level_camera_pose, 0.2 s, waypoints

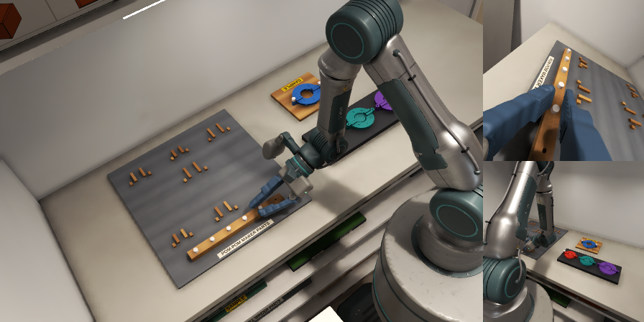R -75 1027 652, -78 48 -40, -55 -22 81, 15. Base. Camera 1074, -9 78 61, 99 11 0
R481757413422548460445478581015 B500500500

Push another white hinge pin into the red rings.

R482757413
